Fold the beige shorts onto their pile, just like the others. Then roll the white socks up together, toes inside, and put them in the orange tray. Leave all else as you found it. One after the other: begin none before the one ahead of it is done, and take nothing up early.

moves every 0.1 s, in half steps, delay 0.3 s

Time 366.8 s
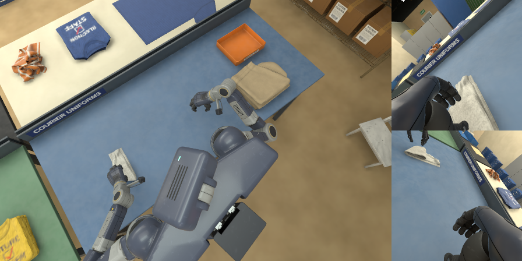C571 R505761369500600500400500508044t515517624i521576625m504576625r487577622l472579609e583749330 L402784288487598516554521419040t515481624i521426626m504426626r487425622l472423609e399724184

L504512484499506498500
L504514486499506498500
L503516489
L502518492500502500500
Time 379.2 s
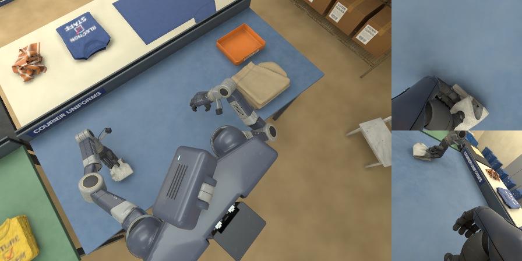C571 R506761369500600500400500508044t515517624i521576625m504576625r487577622l472579609e584749330 L390794302559547434532412466009t515464623i521440625m504439625r487439621l473438610e393714257

L500496500520500518500t500501500m500498500
L499496498520500518500t500501500i500498500m500497500r500497500l500497500
L499496498520500518500i500498500
L499496498521500520500t500503500i500496500m500497500r500496500l500496500e493468469
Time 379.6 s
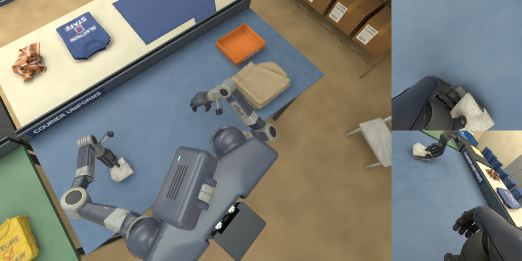C571 R506761369500600500400500508044t515517624i521576625m504576625r487577622l472579609e584749330 L390793302549567444546425452019t515471625i521437625m504436625r487436621l473434610e388706246

L500498500522500522500t500502500i500498500m500499500r500499500l500498500
L500498500522498522500t500504500i500496500m500497500r500497500l500496500
L499498498521498520500t500502500i500499500m500499500r500499500l500499500
L499498498521500520500t500504500i500496500m500496500r500496500l500497500
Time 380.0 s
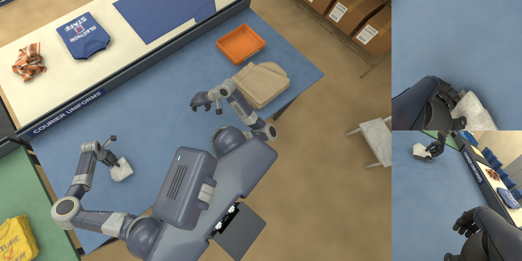C571 R505761369500600500400500508044t515517624i521576625m504576625r487577622l472579609e584749330 L389794303538581456556441441024t515473625i521434625m504433625r487433621l473431610e386699239

L501500497521500520500t500501500i500499500m500498500r500498500l500499500
L501500497521500520500t501503500i500497500m500496500r500496500l500497500
L501502497521500520500m500499500r500499500
L501500497521500520500t500503500i500497500m500498500r500498500l500497500e500490488
